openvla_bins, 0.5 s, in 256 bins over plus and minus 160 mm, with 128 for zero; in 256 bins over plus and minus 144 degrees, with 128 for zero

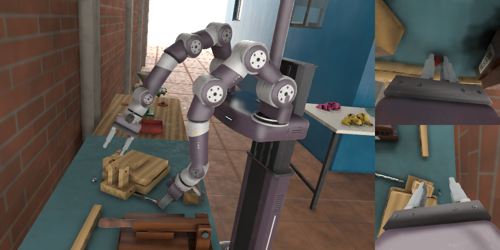R -275 87 1041, -50 87 -2, -82 -48 -31, 56. L -90 296 1062, -57 67 47, -39 28 -88, 20. Base. Camera 683, 10 -93 -35

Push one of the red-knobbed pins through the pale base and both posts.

115 126 162 137 121 117 152 128 128 128 128 128 128 0 128 128 128
